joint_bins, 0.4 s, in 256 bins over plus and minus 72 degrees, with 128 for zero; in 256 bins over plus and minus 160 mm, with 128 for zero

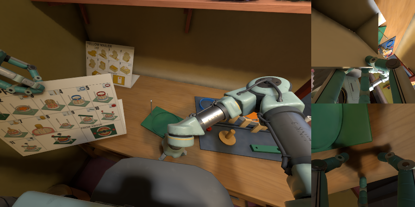R joints 89 14 -115 132 -145 88 76, 330 -21 26, 16 7 -98, -91 -37 -17, 70, tips 0 -43 147, 37 22 147, -37 21 147. L joints 93 89 -55 106 -94 127 -10, 326 402 365, 15 -56 -81, 99 9 12, 0, tips 0 14 145, 2 -3 146, -7 2 145. Torso joints 368. Base. Head 8 46. Camera 103 14 584, 69 9 -72, 14 -99 0

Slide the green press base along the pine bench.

133 129 133 126 137 128 123 124 128 128 128 128 128 128 128 128 128 128 128 128 128 128 128 128 21 128 128 128 128 128 128 128 128 128 128 128 128 128 128 128
